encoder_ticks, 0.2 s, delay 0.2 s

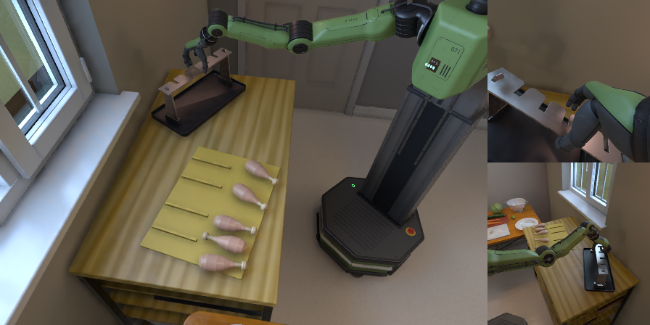R joints 57 45 42 -78 42, 555 -671 176, 1 1 -100, 24 -97 -1, 65, tips 15 7 125, 23 87 125, 7 87 125, -10 40 66. Torso joints 720. Base. Camera 1119 310 913, -41 -51 -76, -78 62 1
2701,2565,2525,1155,2521,65,15,7,125,23,87,125,7,87,125,-10,40,66,720,0,0,2048

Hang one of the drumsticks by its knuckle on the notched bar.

2719,2570,2541,1128,2507,65,15,7,125,23,87,125,7,87,125,-10,40,66,720,0,0,2048
